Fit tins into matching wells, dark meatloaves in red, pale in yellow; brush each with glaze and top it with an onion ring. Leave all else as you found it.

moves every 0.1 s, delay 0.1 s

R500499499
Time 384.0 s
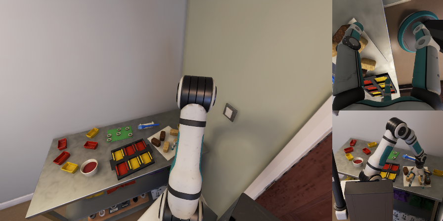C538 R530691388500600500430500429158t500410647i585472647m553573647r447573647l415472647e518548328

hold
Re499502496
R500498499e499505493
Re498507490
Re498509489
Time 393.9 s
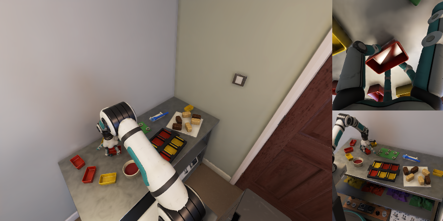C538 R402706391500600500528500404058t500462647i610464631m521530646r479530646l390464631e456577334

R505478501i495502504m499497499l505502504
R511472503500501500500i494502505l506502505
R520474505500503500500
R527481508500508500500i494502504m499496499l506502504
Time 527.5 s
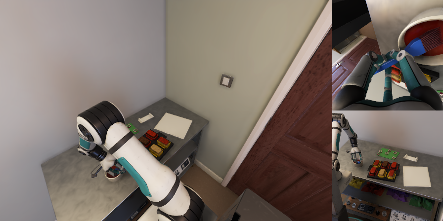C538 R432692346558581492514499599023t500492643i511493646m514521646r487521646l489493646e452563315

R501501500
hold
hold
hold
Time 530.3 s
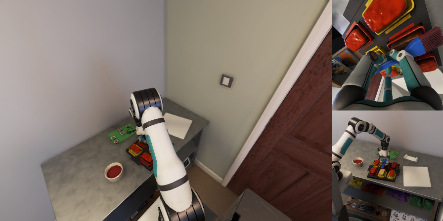C539 R465693400522596483562500579023t500492643i511493646m514521645r487521646l489493646e481565341

R524499481
R524499481500500500500
R524500481
R524500481
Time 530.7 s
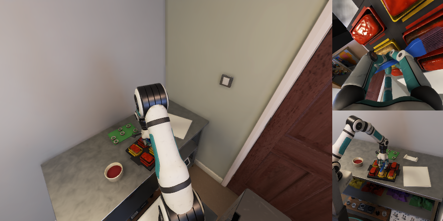C539 R475693392522596483561500579023t500492643i511492646m514521645r487521646l489493646e486558337

R515499489
R495499503
R480500515
R474500520
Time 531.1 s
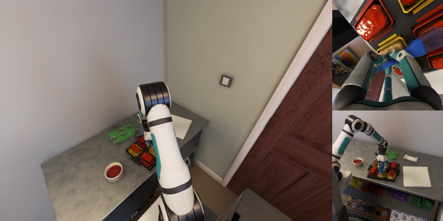C538 R474693393522596483561500579023t500492643i511493646m514521645r487521646l489493646e486559338

R484500512
R504499496
R519499485
R525499481
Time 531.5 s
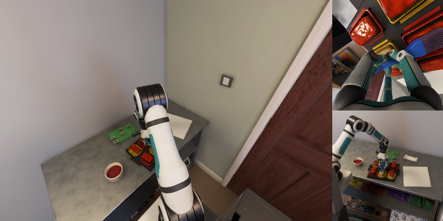C539 R474693393522596483562500579023t500492643i511493646m514521645r487521646l489493646e486559337

R525499481
R524500481
R523500481
R524499482
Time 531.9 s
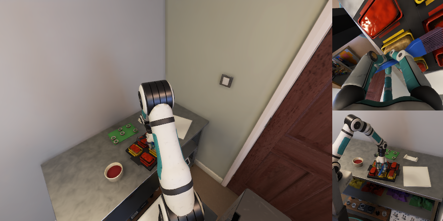C539 R484693385522596483562500579023t500492643i511492646m514521645r487521646l489493646e490554334

R524499482
R524499482
R523499481
R524499481
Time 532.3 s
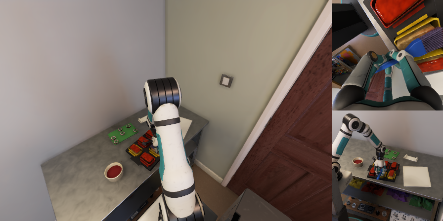C538 R494693377522596483562500579023t500492643i511492646m514521645r487521646l489493646e495550330

R524500481
R524500481
R514499489
R495499504
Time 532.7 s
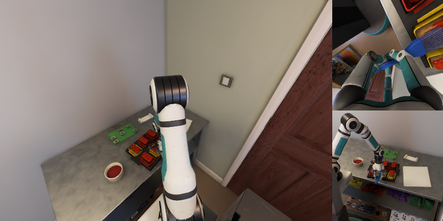C538 R503693371522596483561500579023t500492643i511492646m514521645r487521646l489493646e499547327

R480500515
R474500519
R483500513
R503500498
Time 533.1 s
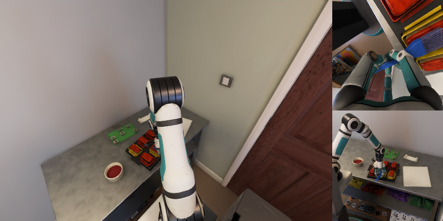C539 R494693377522596483562500579023t500492643i511493646m514521645r487521646l489493646e495550330

R518499486
R523499481
R523500481
R523500483
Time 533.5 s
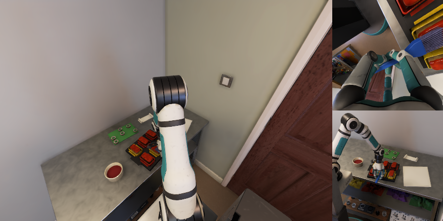C538 R503693371522596483561500579023t500492643i511492646m514521645r487521646l489493646e499547327

R520495485
R514486488
R509481492
R506482495
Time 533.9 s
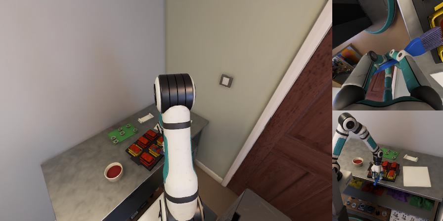C538 R509688366522596483562500579023t500492643i511492646m514521645r487521646l489493646e503543321

R504487497
R502494498
hold
hold
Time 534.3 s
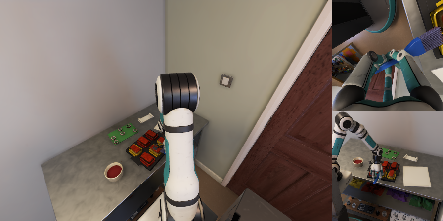C538 R510685365522596483562500579023t500492643i511492646m514521645r487521646l489493646e503541318

hold
hold
hold
hold
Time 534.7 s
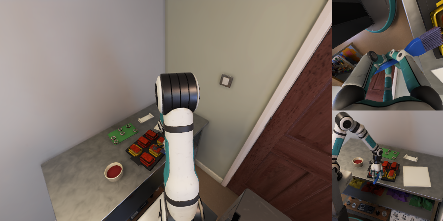C538 R510685365522596483562500579023t500492643i511492646m514521645r487521646l489493646e503541318

hold
hold
hold
hold
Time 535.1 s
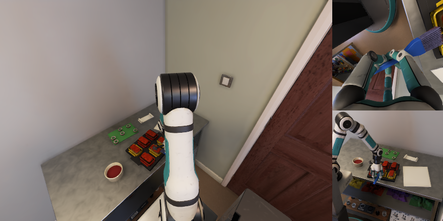C538 R510685365522596483562500579023t500492643i511492646m514521645r487521646l489493646e503541318

hold
hold
B503494500
B509481500
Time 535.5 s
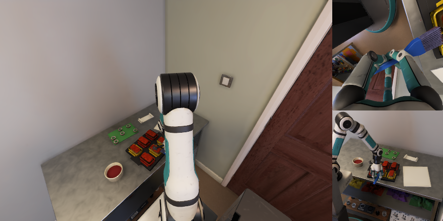C538 R510685365522596483562500579023t500492643i511492646m514521645r487521646l489493646e504541319

B516467500
B521457500
B523452500
B522453500
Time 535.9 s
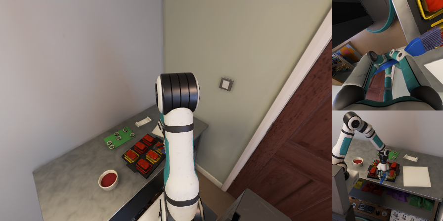C538 R510685365522596483562500579023t500492643i511492646m514521645r487521646l489493646e504541318

B519461500
B513473500
B506488500
hold
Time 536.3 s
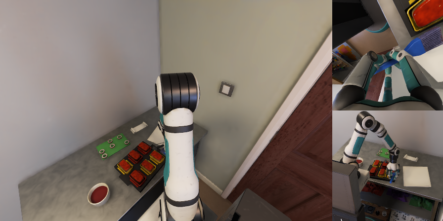C539 R510685364522596482562500579023t500492643i511492646m514521645r487521646l489493646e503541316

hold
hold
hold
hold
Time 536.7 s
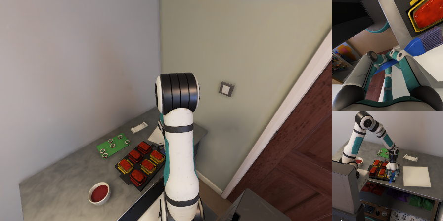C538 R510685365522596483562500579023t500492643i511492646m514521645r487521646l489493646e504541318

hold
R501499499
hold
hold
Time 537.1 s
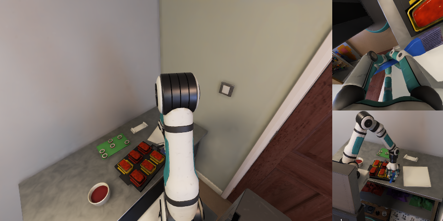C538 R510685365522596483562500579023t500492643i511492646m514521645r487521646l489493646e504541318

R500499500
R495499508500497501500
R487499518500492502500
R479500529500487503500
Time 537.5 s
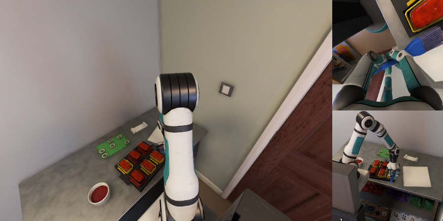C538 R507685369522596484557501582023t500492643i511492646m514521645r487521646l489493646e502542320

R473500538500484504500
R470500543500482505500
R469499544501481505500
R469499543501482505500
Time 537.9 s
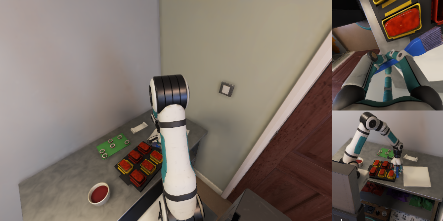C539 R495685387519598489533504594023t500492643i511492646m514521645r487521646l489493646e497548327

R470499543501482505500
R470499544501481505500
R470499544501481505500
R470499543500482505500
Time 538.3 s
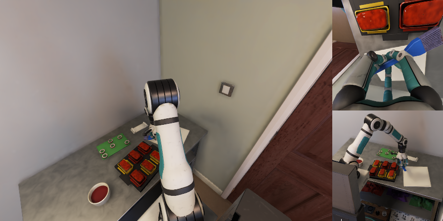C539 R481685407515599494505505600023t500492643i511492646m514521645r487521646l489493646e492556336

R470499543501482505500
R470499543501482505500
R469499543501482504500
R470499543501481505500
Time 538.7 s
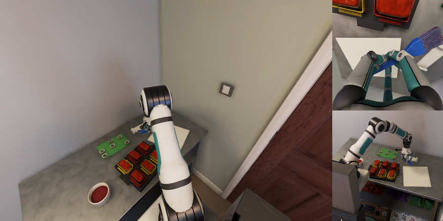C539 R467685426509600497478505597023t500492643i511492646m514521645r487521646l489493646e487568346

R470499543501481505500
R471499542501482505500
R472500539501483505500
R478504532501486504500
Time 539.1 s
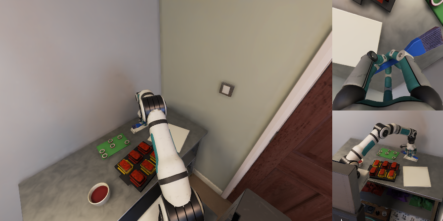C539 R454685444503600499451502587023t500492643i511492646m514521645r487521646l489493646e483585355

R484510524501489503500
R491520515501494502500
R495530507501498501500
R498535502
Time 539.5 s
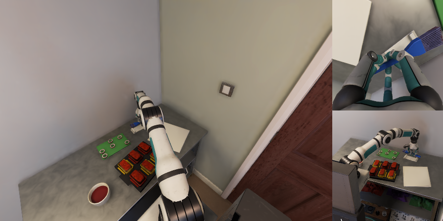C539 R449694452500600499442501582023t500492643i511492646m514521645r487521646l489493646e481602360

R499534500
R500526499
R501516499
R501507499
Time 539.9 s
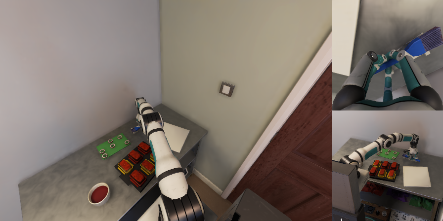C539 R449706452500600500442500582023t500492643i511492646m514521645r487521646l489493646e480610361

hold
hold
hold
R499498501
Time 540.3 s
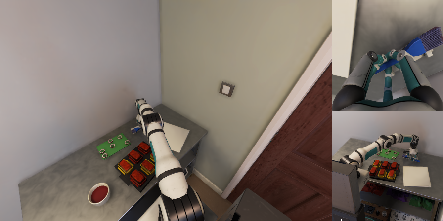C539 R449707452500600500443500582023t500492643i511492646m514521645r487521646l489493646e480611361

R497498504
R496499505
R496500504
R497499502
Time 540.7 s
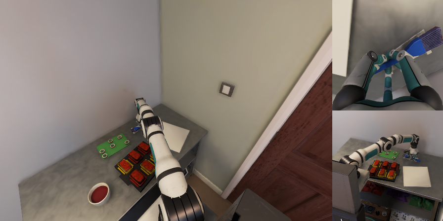C539 R447707455500600500443500582023t500492643i511492646m514521645r487521646l489493646e480618361

hold
hold
hold
R501499499t500508495i483509488m490485491r510484491l518510488
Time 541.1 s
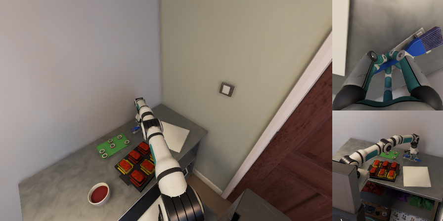C539 R446707455500600500443500582023t500492643i511492646m514521645r487521646l489493646e479620361

Rt500503498i493504496m496493497r504493497l508504496
R501501498t500499500i500500501m500500501r500500501l499500500
Ri501500500m500501500r499500500
Rm500500499r500500499
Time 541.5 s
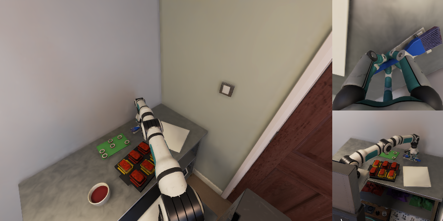C539 R447707455500600500443500582026t500491644i512491647m515523647r486523647l487491647e479620362

Rt500499500i500501499m500500499r500500499l500501499
Rt500498500i501500499m501501499r499501499l498500499
R500498499t500492501i506499500m504504500r496504500l494499500
Rt500485502i512499500m508508500r492508500l487499500
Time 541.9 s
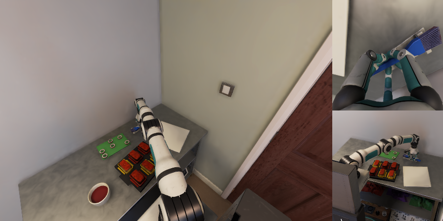C539 R447708455500600500443500582030t500488643i515491646m516524646r485524646l485491646e479621362

R501497498t500485502i515499500m509510500r490510500l485499500
R501496498t500483502i515498500m508510500r489511500l485498500
R501494499t500488501m505506500r490510500
R501493498t500492501i506499500m502502501r492508501
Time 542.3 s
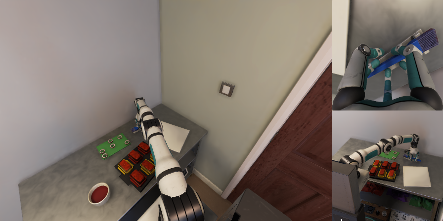C539 R447706455500600500442500582062t500469646i530489646m525535646r475535646l469489646e479620362

R499483497m500499501
R497472494t500500501i499501500m500500501r499501500l501501500
R490470482500499500500t500504500i496502500m498498500r503496500l504502500
R482474468500497500500m496495500r506492500
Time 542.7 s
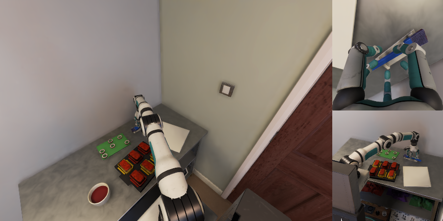C539 R445697452500600500442500582067t500467647i531490646m525535647r471538646l468490647e478606360

R475483459500495500500m494492500r507491500
R472493455500495500500m493491500r507491500
R472499454499496500500m497496500r507491500
R472499455499496500500m497496500r503497500
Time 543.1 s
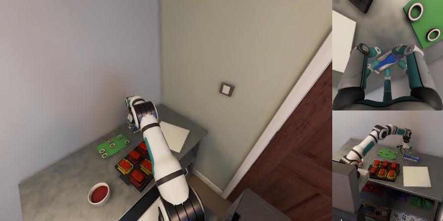C539 R433693434500600500437500577049t500470646i528491646m519526647r479528646l471491646e473585351

R472500455500495500500r503497500
R473501456500494500500t500502499i497501499m498497498r501499499l503501499
R479506465499496500500t500500501i500500501m499499500r500499500l501500500
R486511476499498500500t500500501i501500500r501498500l499500500
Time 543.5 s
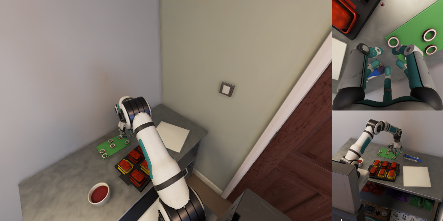C538 R421695416500600500431500573044t500471646i527491646m517524646r482526646l473491646e468577344

R493510488t500499501l499500501
R498505496i501500500
hold
hold
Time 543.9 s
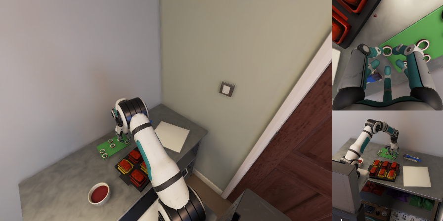C539 R419698413500600500431500572044t500470647i529491647m517524647r482524646l472491647e466577343

hold
R501500500
R502508499
R502517499
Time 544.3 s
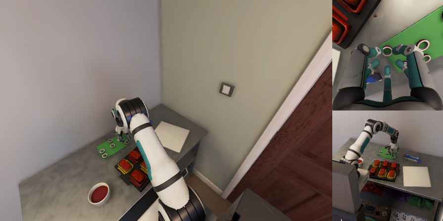C539 R420699413500600500431500572044t500470647i529491647m517524647r482524646l472491647e466578343

R502522499
R502522500t500502500i499500500m499498500l502500500
R502516499t500506500i496501500m497496500r502497501l505502500
R501507499i495501500m497495500l506502500
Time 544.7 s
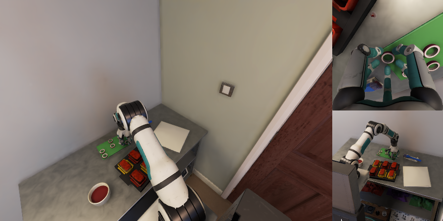C539 R420708413500600500431500572042t500472647i528491647m517523647r482524646l473491647e465583345

Rt500506500i495501500m497495500r503496500l506502500
R501502499500501500500t500502500i495502500r504495500
R501502499t500504498i497501498m497497498r504495498l504501498
Rt500506498i495502498m497496498r504495498l506502498
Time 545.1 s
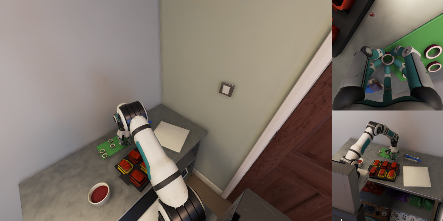C538 R420708413500600500431500573033t500475647i523493647m514519647r485520647l479493647e464584346

R501501499m497496498l505502498
R500491499
R500478500
R503462499
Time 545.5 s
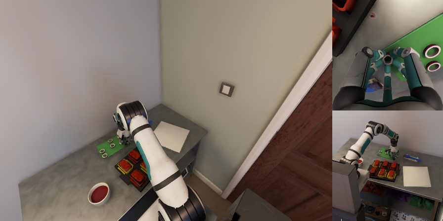C539 R420705413500600500431500573026t500480646i521493645m512516645r487518646l482494646e465581344

R507452497i499500500m500499500l501500500
R520457490t500501500r500499500l500499500
R535471484i500500501m500500501
R546485480r500500501
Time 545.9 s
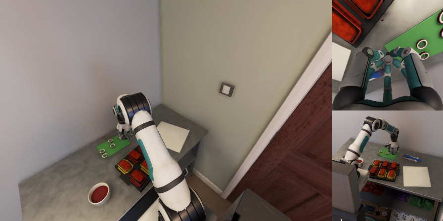C539 R428688409500600500431500573026t500480646i521493646m512517646r487518646l482493646e472566338

R550494478l500501500
R550499477r501500500
R549501478
R541504482
